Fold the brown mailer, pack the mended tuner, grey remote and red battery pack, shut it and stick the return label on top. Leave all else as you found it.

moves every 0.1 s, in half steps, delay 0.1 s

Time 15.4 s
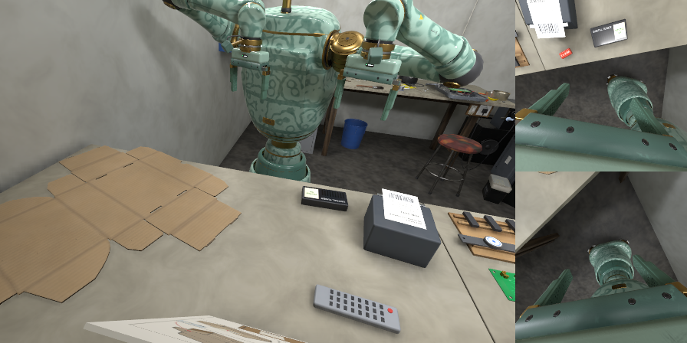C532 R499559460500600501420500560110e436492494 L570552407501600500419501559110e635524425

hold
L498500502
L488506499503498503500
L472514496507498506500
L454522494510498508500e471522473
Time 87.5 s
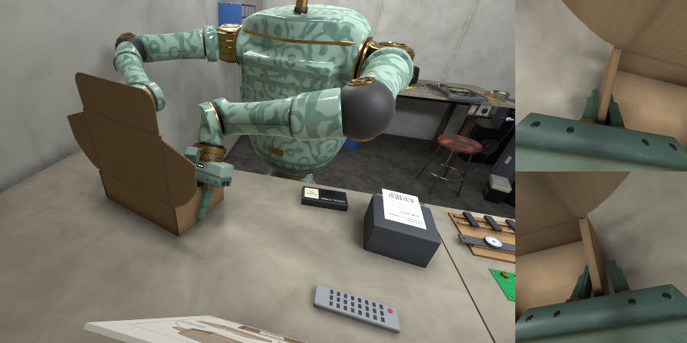C532 R425600387480591464414501551030e405533470 L475601357483590461412505548013e544530345

L498530498494498499507
L498530498494500499507
L498528498494500499507
hold
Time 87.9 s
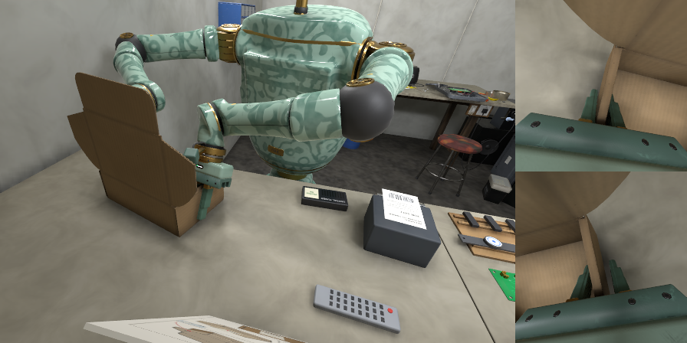C532 R425600387479591464414501551030e405533470 L475601358484591461412505548015e544531346

hold
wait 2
L497522495495500503490
L497516497496502507500
L497512495496504509500
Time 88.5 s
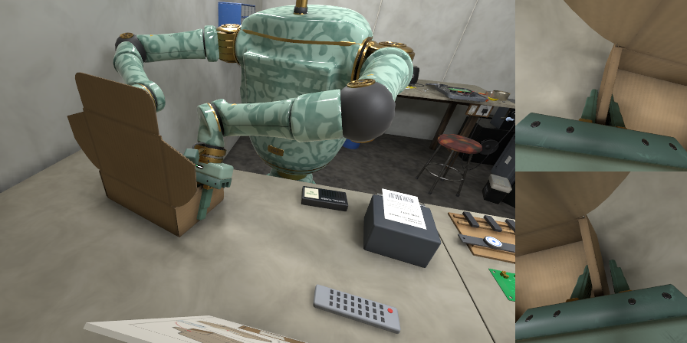C532 R425600387480591464414501551030e405533469 L475602358483591462412503548013e544531345

L495508497496504507494
L495508497495502505495
L495508497495502503495
L495508497495502505495
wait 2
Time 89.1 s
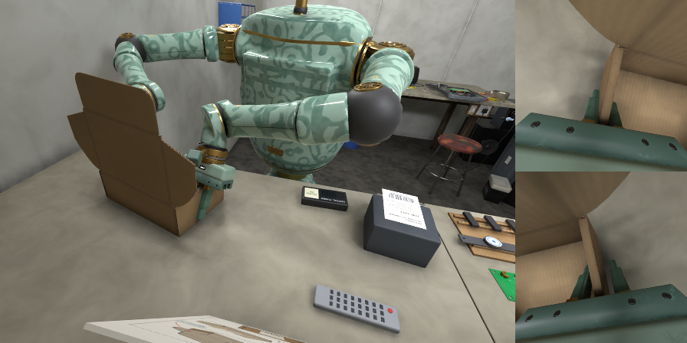C532 R425600387479591464414501551030e405533470 L475602358480591464413500549009e546532344

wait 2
L495512497495502503507
L497518497
L497524497
L498530498
hold
L498530498495502503507
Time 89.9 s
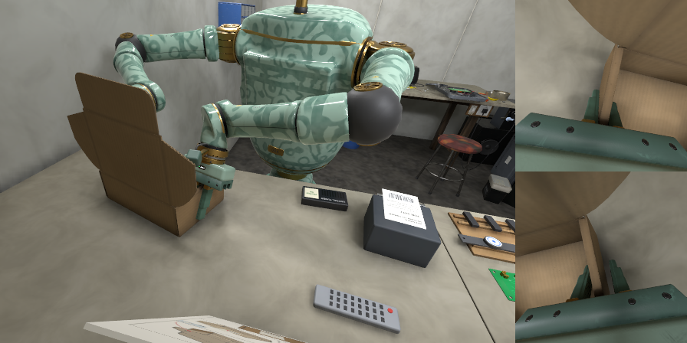C532 R425600387479591463414501551030e405533469 L475602358480591464413500549010e546532344

hold
hold
hold
hold
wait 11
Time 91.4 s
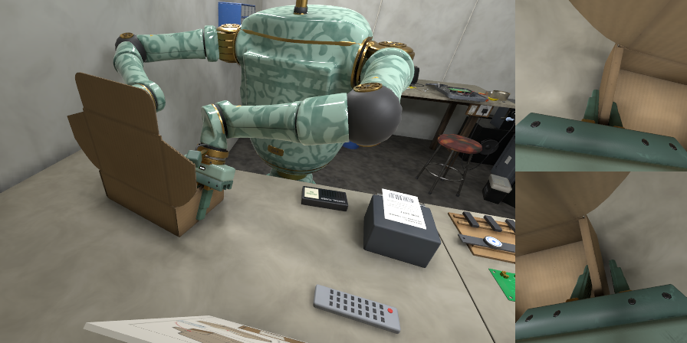C532 R425600387479591464414501551030e405533469 L475602358480591464413501550010e546532344

hold
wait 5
R496516499 L498530498495500505520
R496520499
R498524500
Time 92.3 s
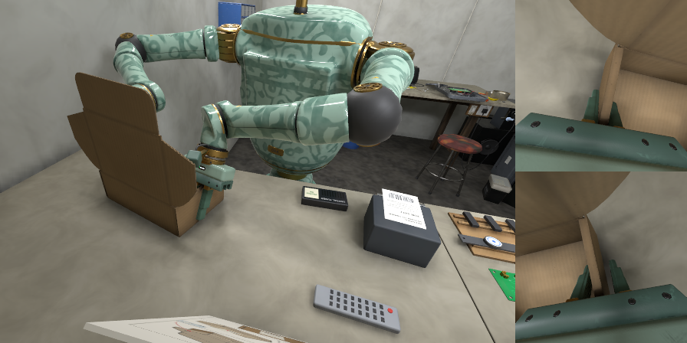C532 R425600387479591464414501551030e405533469 L475602358480591464413500549010e546532344

R496528499
R496528499
hold
hold
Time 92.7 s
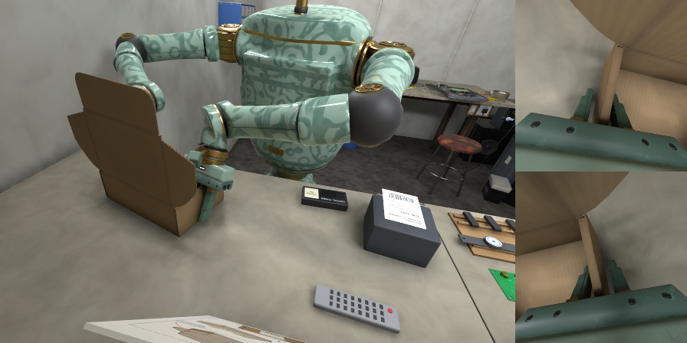C532 R425601387480591464414501551030e405533469 L474602358479591465413499550030e547532344

R496520499495502505525 L501524494491500502525
R494486499e499490504 L501490494
R496446499497502505500e497466505 L501450496491500502500
R501416504502500502500 L503418507500500500500
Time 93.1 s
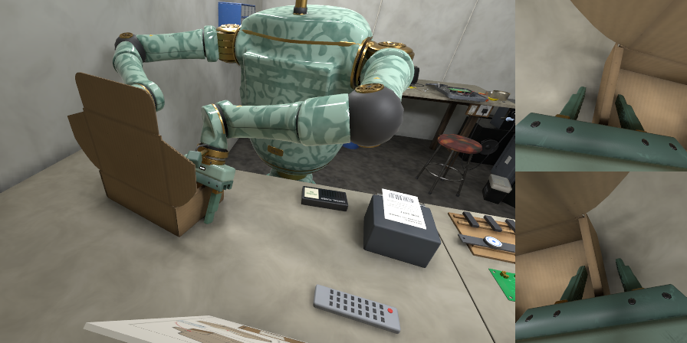C532 R425600387481592465414501551055e405532469 L475601358480591465413500550055e547532344

R511414517512498494500 L512414521512500492500
R515424524521498488500 L516424528519500488500
R517438526526498485500 L516438530524502485500
R513462517517498489500 L510464521517502489500
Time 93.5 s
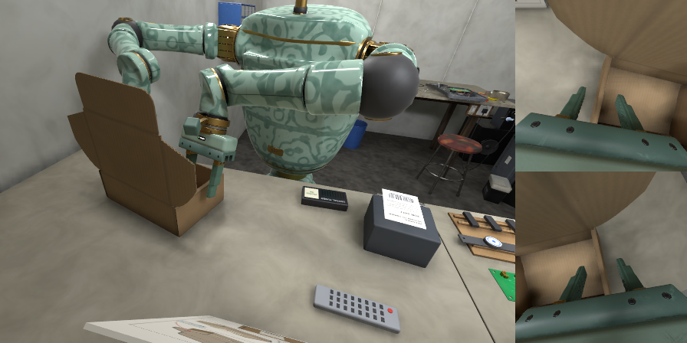C532 R427582390484595472413500550055e405521470 L476584361484594472413500550055e548519343

L505488507
hold
L500500500
hold
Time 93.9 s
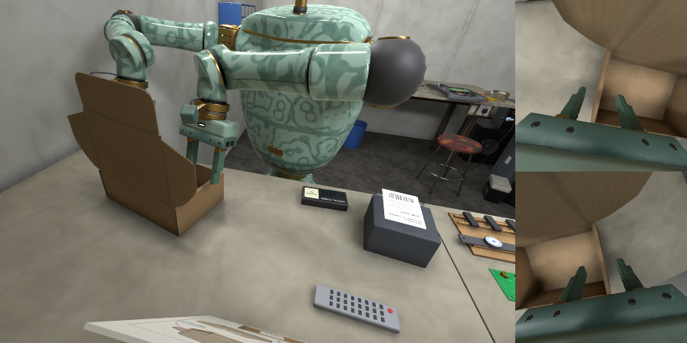C532 R429577392489597479413501549055e405518470 L478579364488597479414500550055e548516344

hold
R502500502
R501500504 L502502500
hold
hold
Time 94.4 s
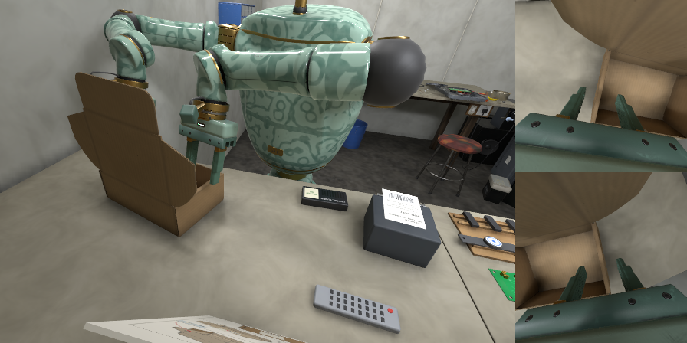C532 R429577393489597479413500549055e405517470 L478579364488597479414500550055e548516344

hold
R500498500 L500498500
R502488500e502490498 L502488502e501482504
R502474500e506478501 L502474502e502462511
R502462502500500502500e509468504 L502462502e505448515
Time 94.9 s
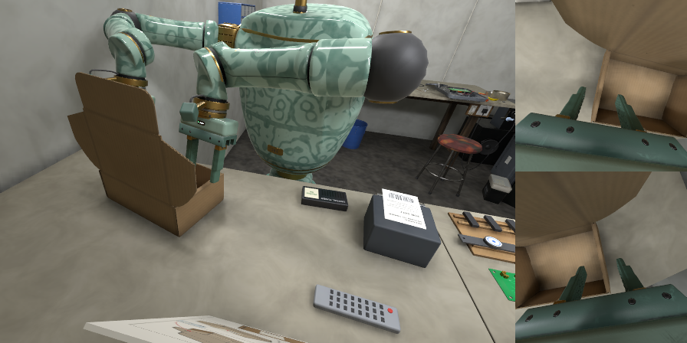C532 R429575392489597479413500549055e405517470 L478577364488597479414500550055e549514344

R501454504e509462506 L502454502e504442517
R502448502e509458506 L502448502e507440516
R500452500e509460504 L502452500e507446514
R500458500e509462504 L500456500e505452513
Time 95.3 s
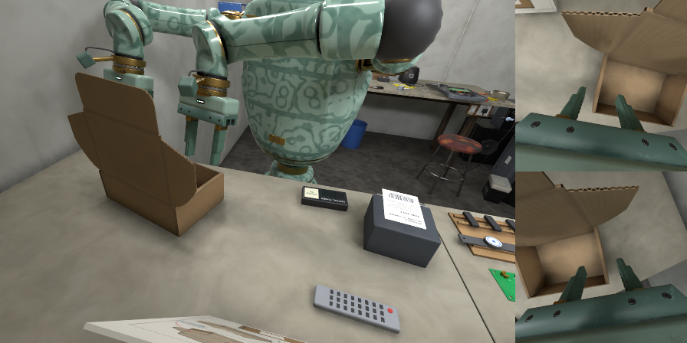C532 R429564393488597479413500549055e407508471 L478566364488597479414500550055e550502347

R502460502e509462504 L500460502e503456513
R502462500e509464504 L502464502e503460513
R500460500e509462504 L502460500e506456512
R500458500e509458504 L500456500e505454513
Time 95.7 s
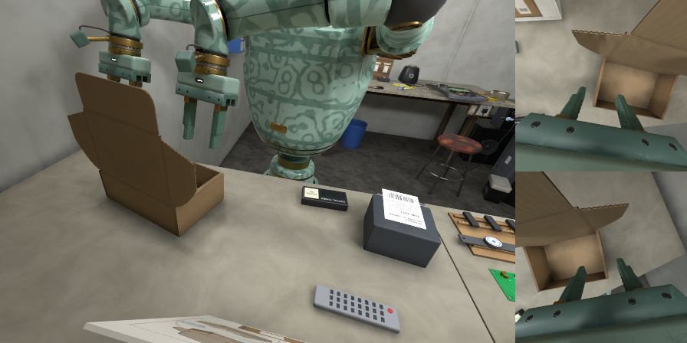C532 R429556393488597479413500549055e409500472 L478558364488597479414500550055e551491350

R502456502e509458504 L500454500e503454513
R502454502e507458504 L500454500e505452513
R500458500e508460502 L502458500e504456511
R500464500e508464502 L502464500e504462509
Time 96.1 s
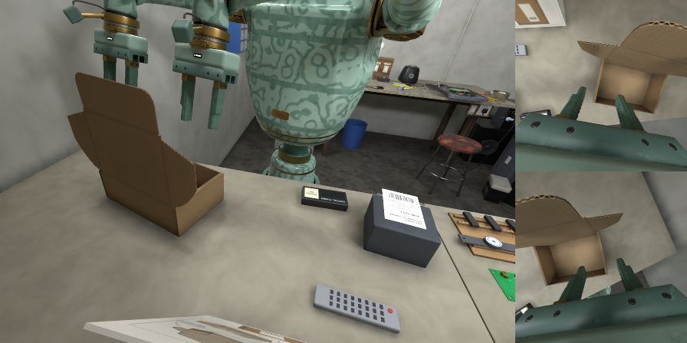C532 R429545393488597479413500549055e411490473 L478547364488597479413500550055e552481353

R500460500e508462502 L500460500e502458511
R500456500e508460502 L500458500e502456511
R502460502e508462502 L500460502e502458511
R502468500e506466501 L500468500e500464508
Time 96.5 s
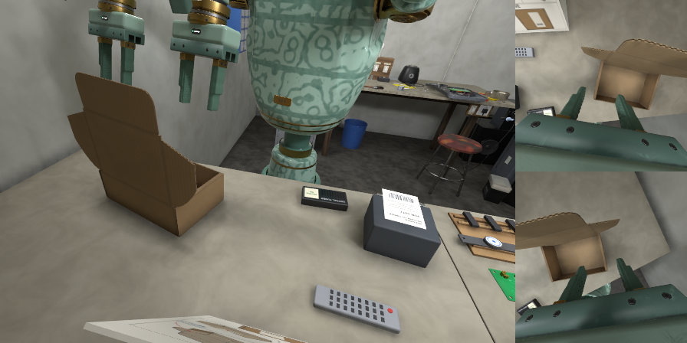C532 R429537393488597479413500549055e413481473 L478539364488597479413500550055e552471356

R500480500e504478499 L500480500e501474506
Re502494498 Le500488502
R500498500500500498500
R500498500
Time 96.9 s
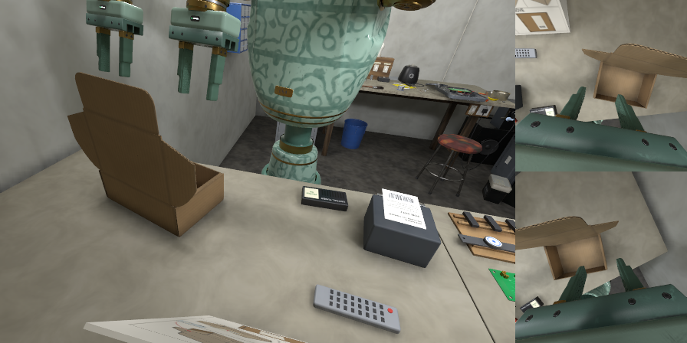C532 R429533393488597479413500549055e414477474 L478535364488597479414500550055e552465357

L502496500
hold
hold
B500500494
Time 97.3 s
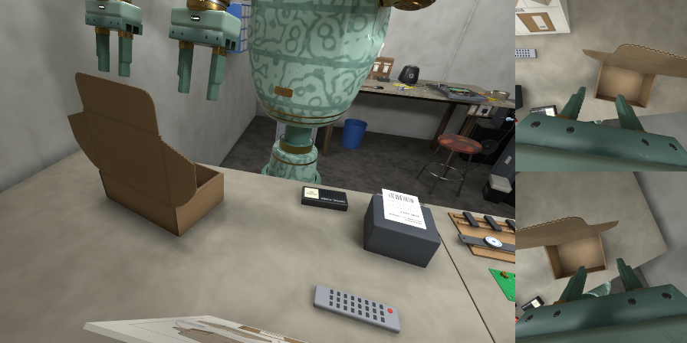C532 R429533393489597479413501549055e414477473 L478535364488597479414500550055e552465357

B499499480
B498497465
B498496452
B497496441
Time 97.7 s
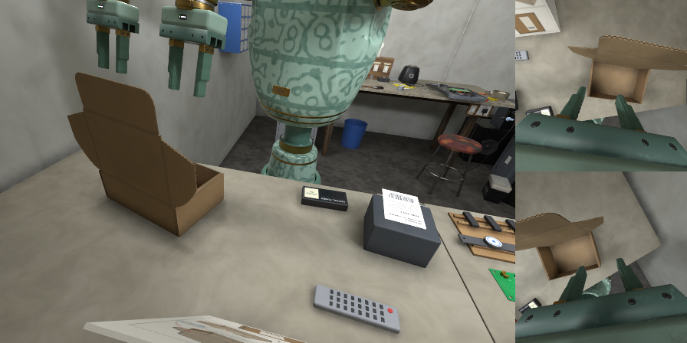C532 R423533403487597480417500556055e414477482 L470535370486597480418500557055e546465357

B497496434
B497496433
B496496435
B497496440
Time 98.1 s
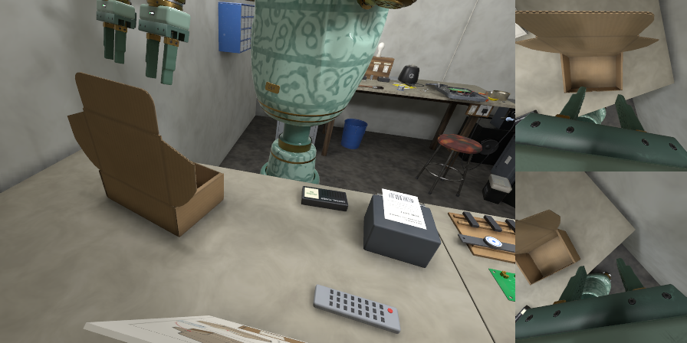C532 R411533431483597483430501571055e419477509 L451535389483597483431500572055e523465361

B498496450
B498497464
B499499480
hold
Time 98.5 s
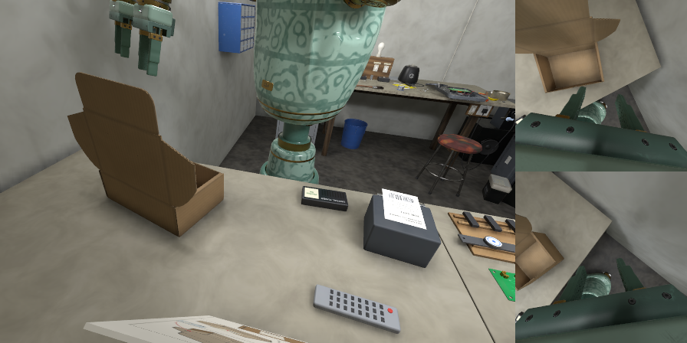C532 R407533451481597485440501580055e426477530 L440535405481597485441500581055e507465368

hold
hold
hold
hold
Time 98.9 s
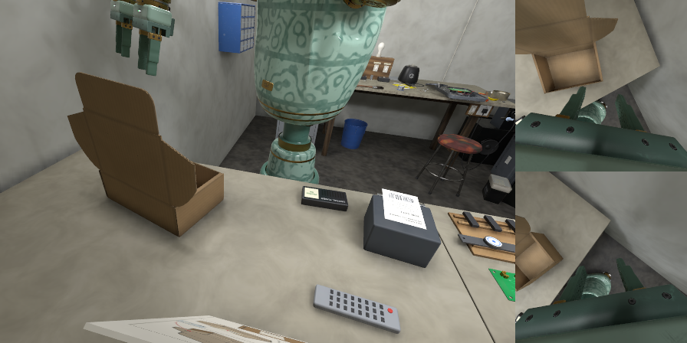C532 R407533451481597485440501580055e426477531 L440535405480597486441500581055e506465368

hold
hold
L539516480500510498519
L576532462500520498500
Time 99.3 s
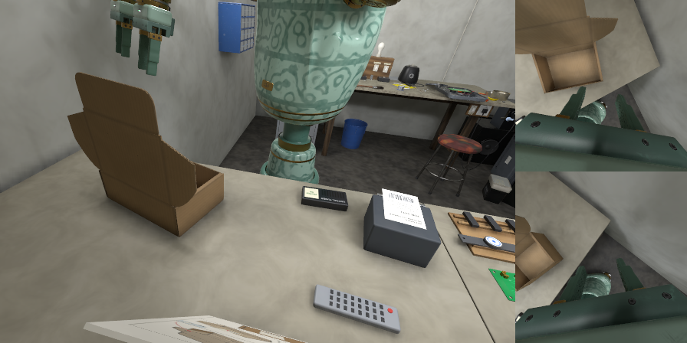C532 R407533451481597485440501580055e426477531 L441536405480597486442500582057e506465368

L588542454500522498500
L589548459501522496500
L588552464501524496500
L586552466501524496500
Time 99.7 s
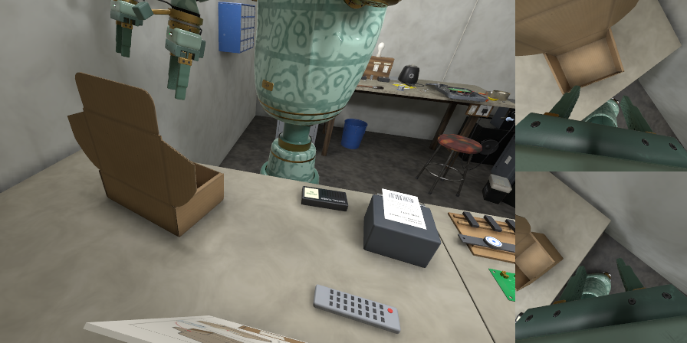C532 R407533451481597485440501580055e426477531 L461546395480597490457500590074e519470354

L587550466499522496500
L589552467499522496500
L589552469501522496500
L589552471501522496500
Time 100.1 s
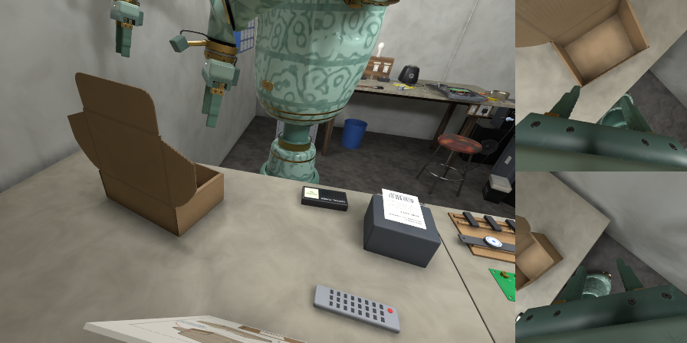C532 R407533451481597485440501580055e426477531 L480557388481598494474501597074e536478344

L590552473500522498500
L590552475500522498500
L591552477499522496500
L591552477499522496500
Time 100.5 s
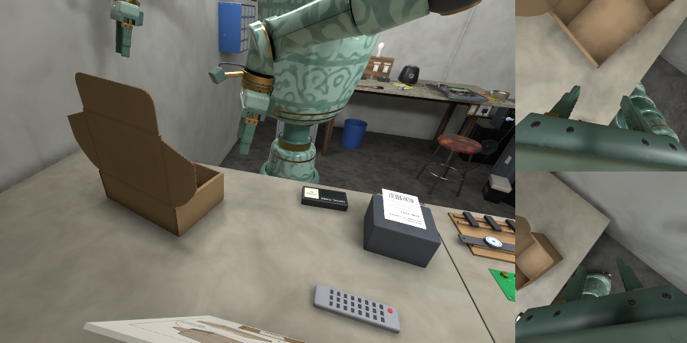C532 R407533451481597485440501580055e426477531 L500569383482598498491501600074e556486338

L593550480501522496500
L594550482501522496500
L595550487500522498500
L595548488500520498500
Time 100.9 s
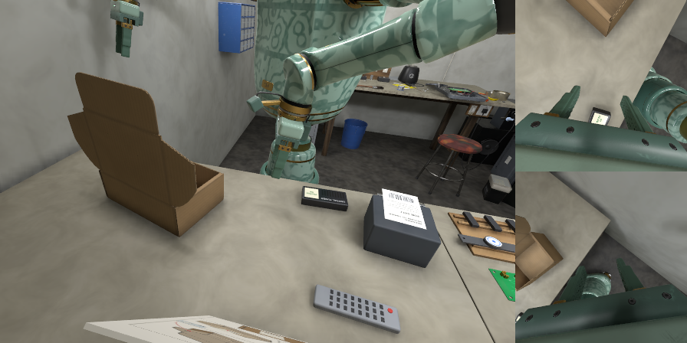C532 R407533451481597485440501580055e426477531 L521580379485599501509500600074e576490339

L596544493498512498500
L597542499498506498500
L598540510
L591536516
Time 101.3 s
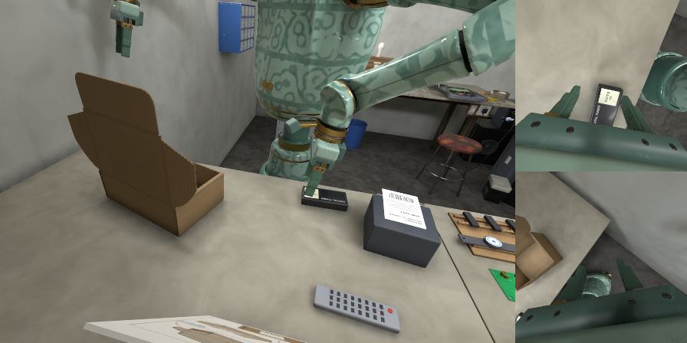C532 R407533451481597485440501580055e426477531 L542590379486599502518500598074e593490343

L557520513
hold
L500500502
hold
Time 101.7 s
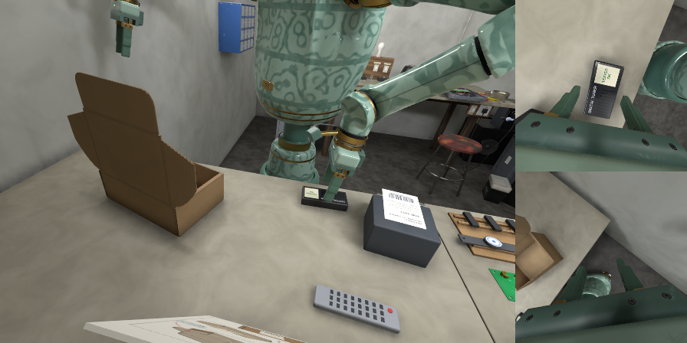C532 R407533451481597485440501580055e426477531 L553594381486599502517500598074e600490346

hold
L500514502
L499530506
L499536506e479528495
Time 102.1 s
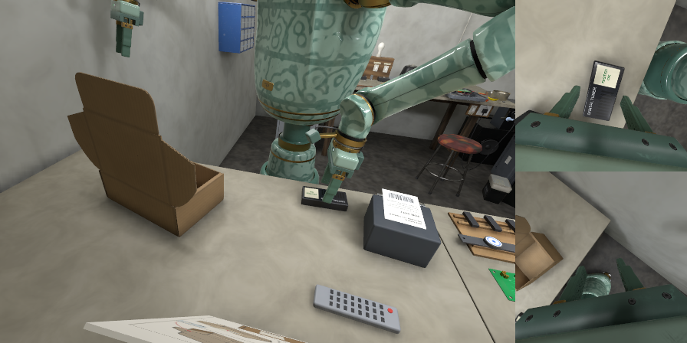C532 R407533451481597485440500580055e426477531 L552596381486599502517500598074e598491345

L500536502e485530501
L500528500
L500516500
L500508502
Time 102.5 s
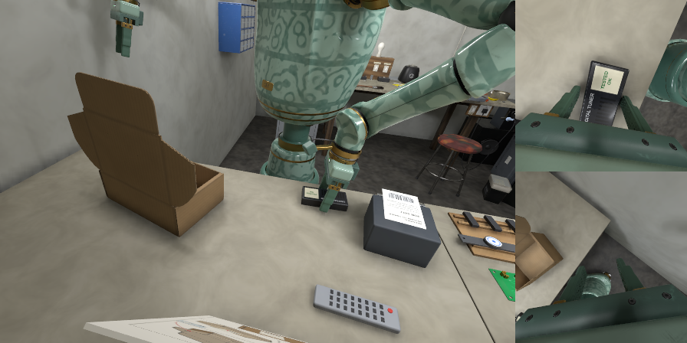C532 R407533451481597485440500580055e426477531 L552603382486599502517500598074e594496344

hold
L500502500500500500460
L500502500500500500460
L500502500500502502460
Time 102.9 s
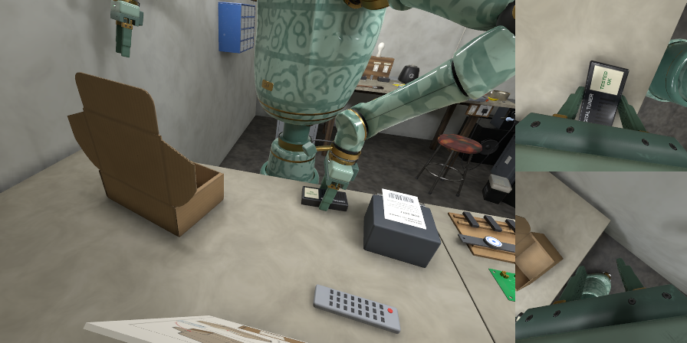C532 R407533451481597485440501580055e426477531 L552604382487599502517500598058e593497344

L500502500500502502490
L500502498500500500490
L500502498500500500490
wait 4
L500468498
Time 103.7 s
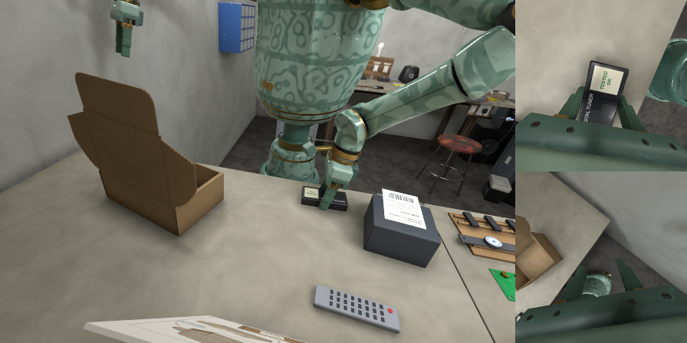C532 R407533451481597485440501580055e426477531 L552604382487599502518500598058e593497344

L495438497
L458440495
L420458490
L401464492
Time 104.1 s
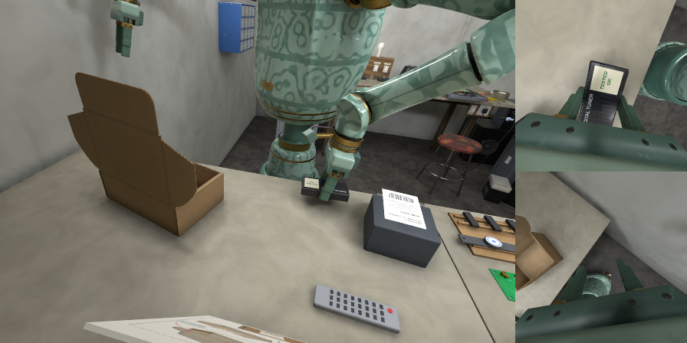C532 R407533451481597485440500580055e426477531 L548594381486599502518500598058e597492345

L398466496
L402462500500498502500e424508483
L405458505500492502500
L406456510500478500500
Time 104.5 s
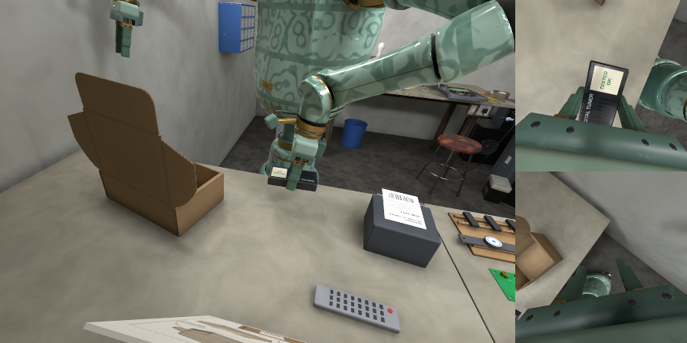C532 R407533451481597486440500580055e426477531 L526587380486599502517500598058e583495341

L406456516500464500500
L406456518500456500500
L407458520502456500500
L405464520502456502500
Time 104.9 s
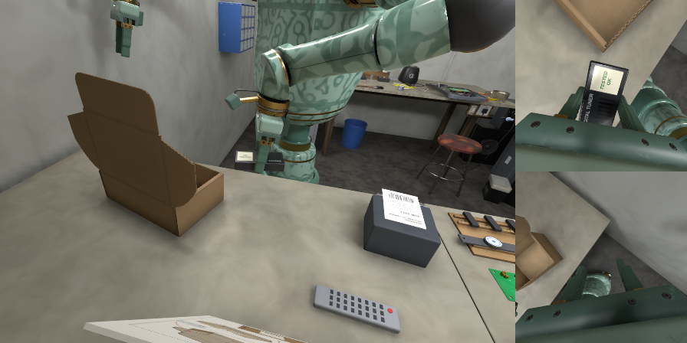C532 R407533451481597486440500580055e426477531 L505577382487599499493500600058e564496339

L401470519500456502500
L400478517500456500500
L399486512500456500500
L400494508500456502500
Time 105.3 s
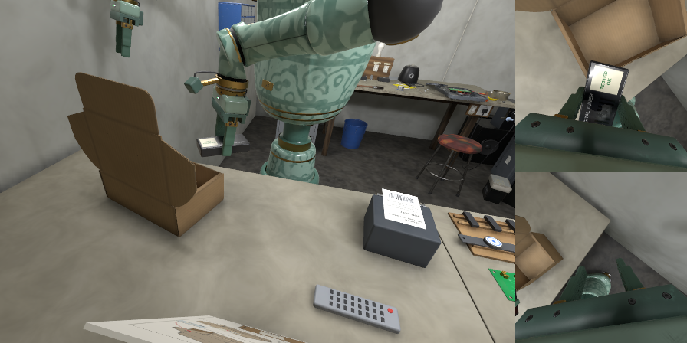C532 R407533451481597486440500580055e426477531 L483571385488599494459500591058e542495343

L399502504500456502500
L398510498500456502500
L398516496502458502500
L403528493502456502500
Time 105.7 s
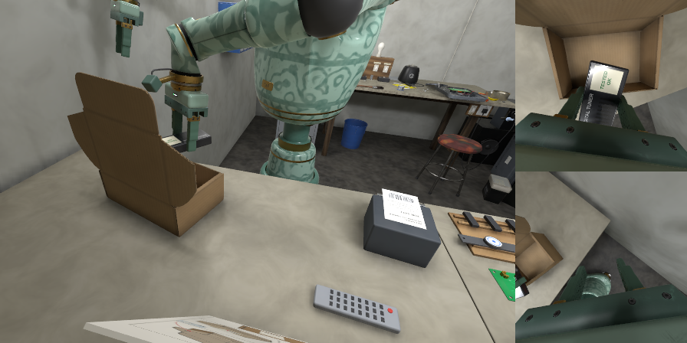C532 R407533451481597486440500580055e426477531 L461572386491599490431501572058e523496353

L416536489500458502500
L450524493497476503500
hold
L503500497500500502500
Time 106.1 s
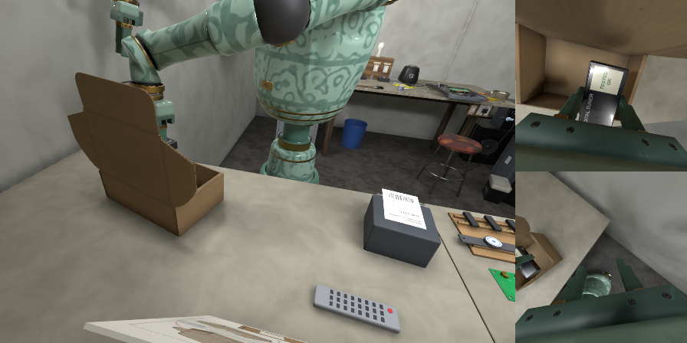C532 R407533451481597486440500580055e426477531 L443578384493599488414500550058e510500365

hold
L499504496
L485524482500498500500
L478546470500496500500
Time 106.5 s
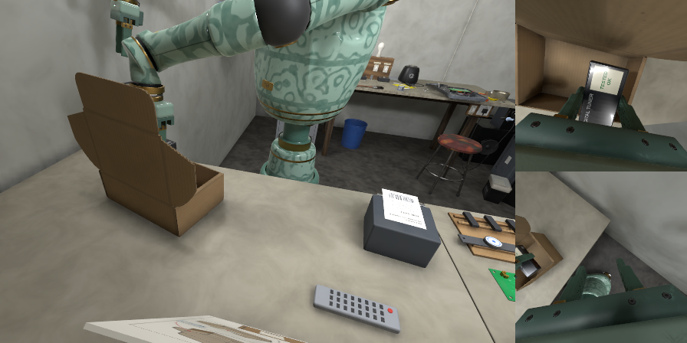C532 R407533451481597485440500580055e426477531 L443579384493599488414500550058e510501365

L484560478
L495564493
L500566500
L500562500
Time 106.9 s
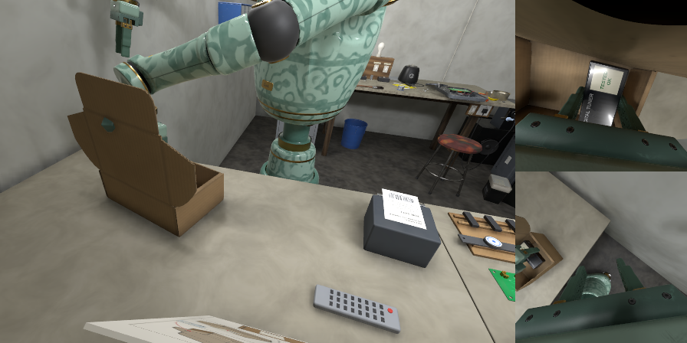C532 R407533451481597486440500580055e426477531 L440591380493599488413500549058e508508371

L502546500
L502528500
L502518498
L500514500500500500512
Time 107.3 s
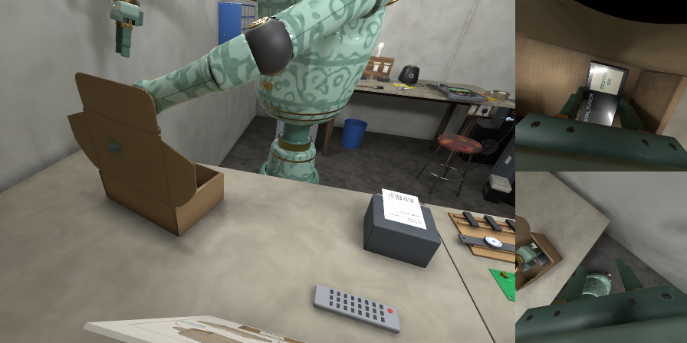C532 R407533451481597485440500580055e426477531 L440602379493599488413500549058e508515377

hold
hold
L502500500
hold
hold
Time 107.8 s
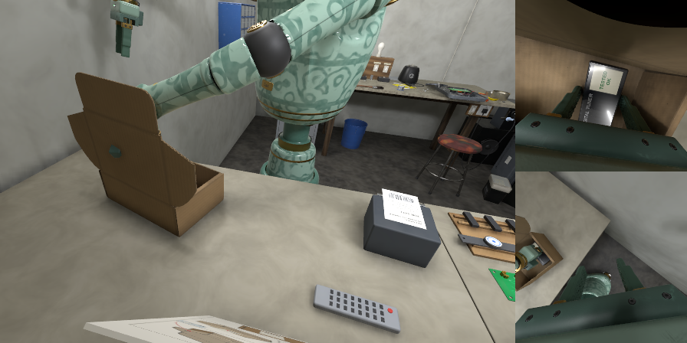C532 R407533451481597485440501580055e426477531 L440603380493599488413500549069e507516379

L502482500e499484485
L502464500
L500458498
L500456500
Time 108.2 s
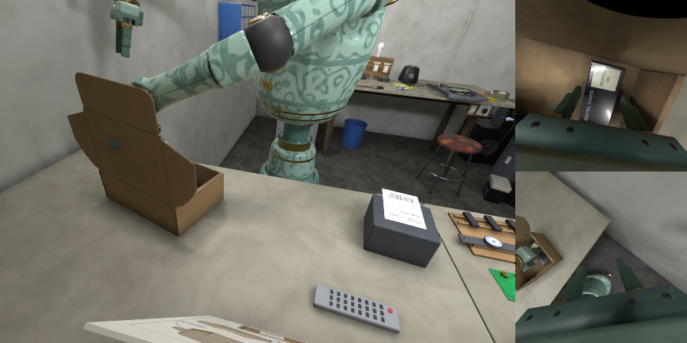C532 R407533451481597485440501580055e426477531 L440599380493599488413500549070e507513376

L505446507
L506436512
L508432512
L515436507500502498493
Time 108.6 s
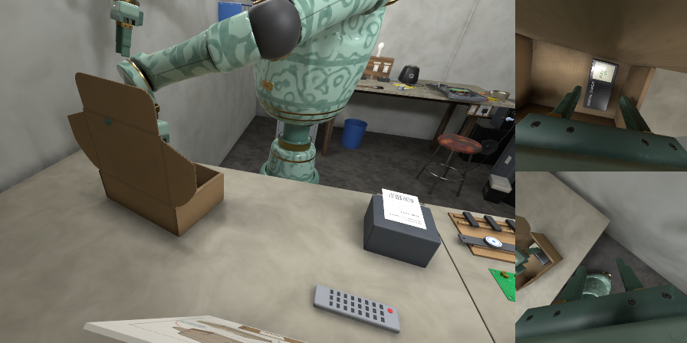C532 R407533451481597485440501580055e426477531 L440586381493599488413500549070e509506370

L546450486500516500500e537462443
L580466465500532500500
L599478452500538498500
L602488449500540498500
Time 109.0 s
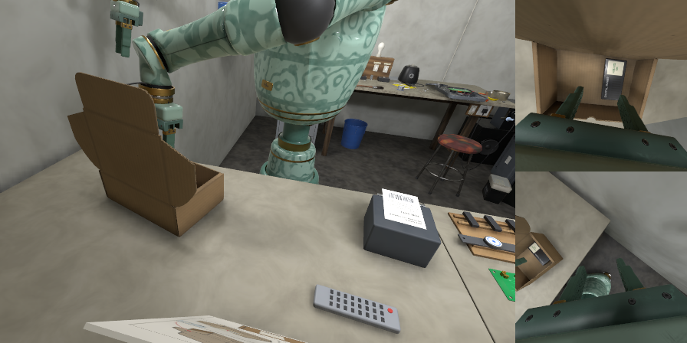C532 R407533451481597485440501580055e426477531 L453576377490599489422499562063e518499357

L600492449500540498500
L600496449500540498500
L600502447500540498500
L600506447498540500500
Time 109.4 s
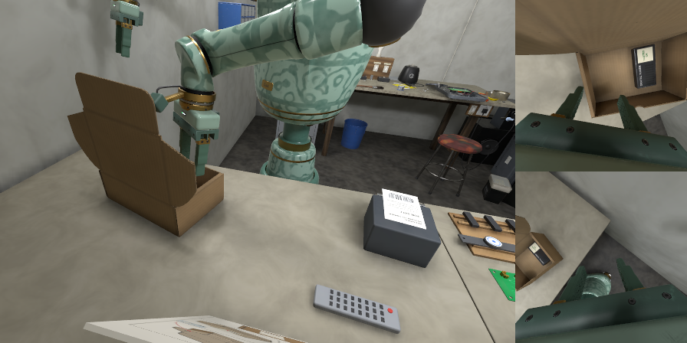C532 R407533451481597485440501580055e426477531 L474575366488599492444499583063e540496344

L599512444498540500500
L595516443500540498500
L591522441500540498500
L588528438500538500500
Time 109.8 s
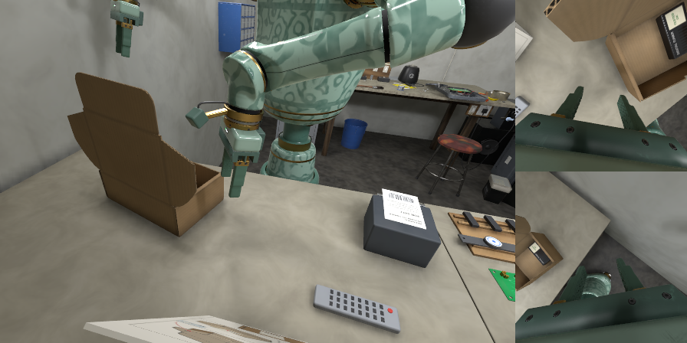C532 R407533451481597485440501580055e426477531 L496577354486599496472500596063e565494339

L584532435498538500500
L580534434498540500500
L579536432500540500500
L577536429498540500500
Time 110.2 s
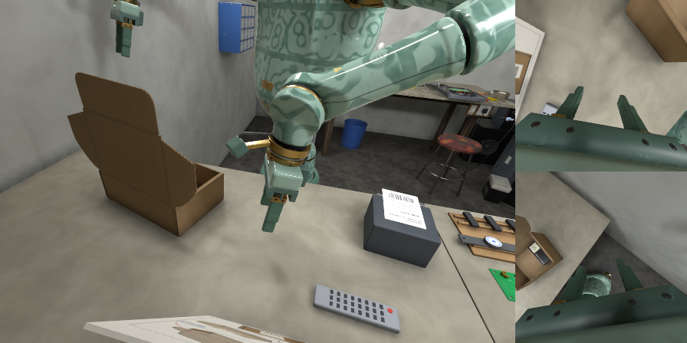C532 R407533451481597485440501580055e426477531 L515585340486599501502500600063e582492340

L576532427498538500500
L576526425498532500500
L579520423498520500500
L580518426500510500500
